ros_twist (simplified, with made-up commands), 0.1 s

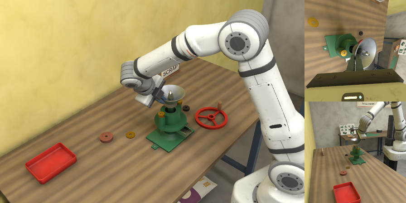R 213 -469 1036, -58 -20 -79, -74 -27 62, 3. Base. Camera 644 321 1709, -35 -72 -60, -88 46 -3

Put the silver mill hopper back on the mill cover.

twist: {linear: {x: -0.001, y: -0.002, z: -0.043}, angular: {x: 0.00, y: 0.00, z: 0.00}}
gripper: {position: 0.000}
cmd_vel: {linear: {x: 0.000, y: 0.000}, angular: {z: 0.00}}
